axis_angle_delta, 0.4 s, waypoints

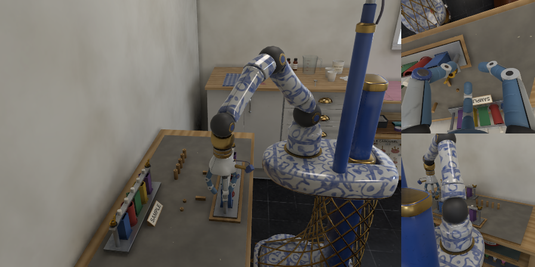R 367 404 1023, 0 0 -100, 71 71 0, 45, tips 0 -32 147, 26 15 147, -26 15 147. Base. Camera 271 1263 1681, 17 -88 -45, -98 -17 -4

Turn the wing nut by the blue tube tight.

position: 3.7 -0.5 0.0; rotation: 0.49 -0.15 -0.86 0.9; gripper: 4.3; thumb: 0.0 0.3 0.0; index: 0.0 0.0 0.0; middle: 0.0 0.0 0.0
